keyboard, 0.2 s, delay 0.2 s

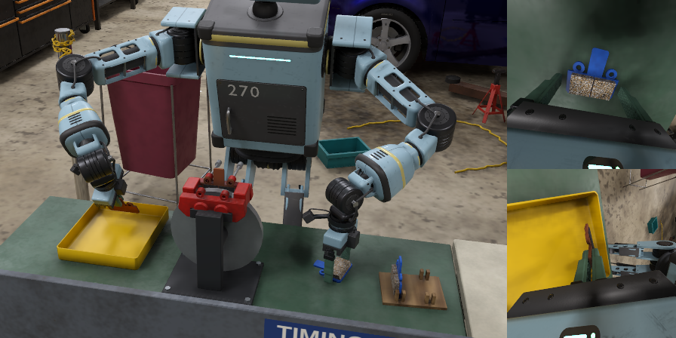R -356 847 1425, 9 82 57, 15 -57 81, 5. L 235 915 1236, 1 100 1, 50 -1 87, 104. Base. Camera 932, 1 46 89, 100 -2 0

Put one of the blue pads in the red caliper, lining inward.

R> f4 x4
